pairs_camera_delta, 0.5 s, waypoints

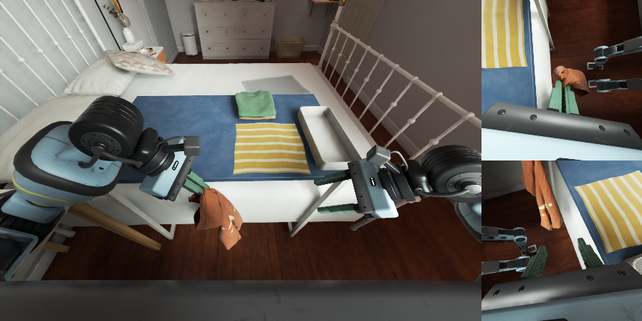R 197 85 389, -67 32 67, 12 -84 52, 60. L -90 68 377, 45 54 71, -26 84 -48, 4. Base. Head 0 52. Camera 1232, 0 -62 -78

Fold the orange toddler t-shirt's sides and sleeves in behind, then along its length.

R: position x=-21 y=-35 z=-32 rotation rx=-0.5 ry=-9.3 rz=+1.4 | L: position x=+6 y=-51 z=-56 rotation rx=-3.0 ry=+1.1 rz=-10.7 grip=+1 | base forward=+0 left=+0 turn_left=+0.0
